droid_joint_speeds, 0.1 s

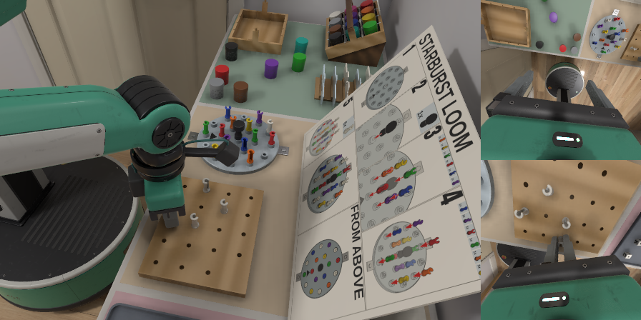R joints 96 47 -112 99 -89 72 25, 598 -272 832, 0 0 -100, 43 -90 0, 11. L joints 110 37 -87 101 -71 102 -114, 551 155 1119, 0 0 -100, 0 -100 0, 110. Torso joints 575. Camera 756 -556 1302, -12 67 -73, 98 22 4

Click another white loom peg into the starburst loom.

[0.13, 0.05, 0.07, 0.08, 0.08, 0.15, 0.00, 1.00, 0.00, 0.00, 0.00, 0.01, 0.00, 0.00, 0.00, 0.00, 0.001]
